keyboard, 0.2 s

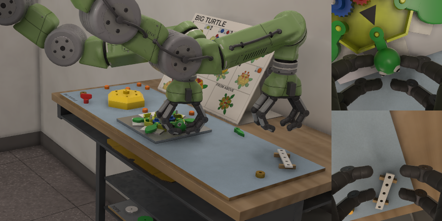R 304 452 1257, 0 100 0, 96 0 28, 34, tips 19 -25 131, 18 25 131, -18 24 130, -18 -24 131. L 67 500 1326, 0 100 0, 98 0 22, 29, tips 18 22 131, 18 -23 131, -18 -13 129, -18 13 129. Base. Camera 522, 2 31 95, 100 -5 0

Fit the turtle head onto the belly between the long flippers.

R> x6 thumb 0 5 0 index 0 -5 0 middle 0 -4 1 ring 0 5 0 L> a1 x15 index 0 -2 2
